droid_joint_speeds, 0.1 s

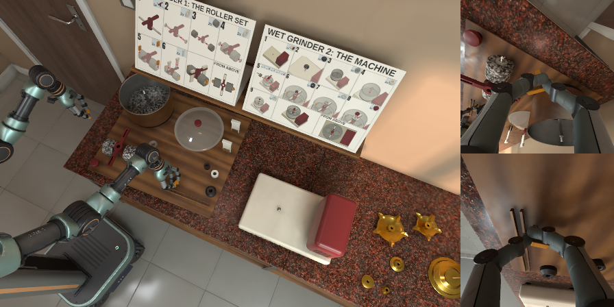R joints 31 0 56 -20 -88 -17, 575 -318 42, -1 -34 -94, 95 29 -11, 5, tips 0 -14 144, 12 -5 141, -12 21 147. L joints 30 -4 84 11 -107 -133, 583 158 177, 11 -24 -97, 75 66 -8, 5, tips 0 15 145, 12 7 141, -12 -20 146. Torso joints 780. Base. Camera 412 -742 1300, 31 22 -92, 58 -81 0

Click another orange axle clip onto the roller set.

[-0.04, -0.02, 0.24, -0.01, -0.19, -0.06, 1.00, 0.000, 0.000, 0.000, 0.000, 0.000, 0.000, 0.000, 0.000, 0.000, 0.00, 0.00, 0.00, 0.00, 0.00, 0.00, 1.00, 0.000, 0.000, 0.000, 0.000, 0.000, 0.000, 0.000, 0.000, 0.000, 0.000, 0.000, 0.000, 0.00]
